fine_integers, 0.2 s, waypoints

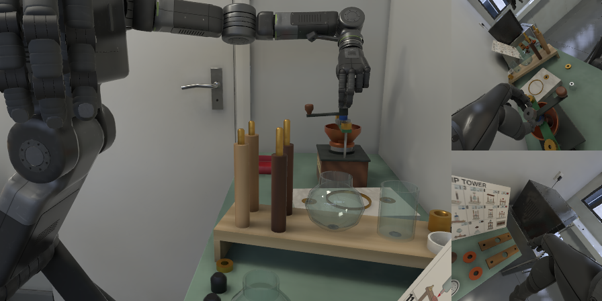R 288 -501 348, 0 0 -100, 50 -87 0, 96, tips 15 -12 123, 21 106 124, 4 106 125, -13 107 122, -28 104 102. L 588 280 228, 0 -1 -100, 3 100 -1, 23, tips 15 -27 124, 24 -65 125, 6 -65 126, -10 -40 66, -21 -39 60. Base. Camera 440 -759 377, -15 95 -26, 99 15 -3
28833,-50086,34803,-30301,-8149,35,9600,1496,-1203,12307,2110,10564,12424,396,10632,12533,-1254,10667,12163,-2814,10435,10223,58846,27990,22761,-463,-31391,120,2325,1509,-2682,12380,2381,-6512,12528,620,-6503,12551,-992,-4018,6602,-2099,-3948,5971,0,0,0

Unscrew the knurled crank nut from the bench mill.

28848,-50130,34780,-30304,-8147,37,9600,1492,-1201,12307,2112,10562,12425,393,10631,12533,-1256,10666,12164,-2816,10434,10224,58902,28083,22680,3367,-31215,101,520,1809,-5482,11480,2181,-5412,12128,520,-5303,11951,-992,-4018,6302,-2099,-3948,5771,2,-3,4
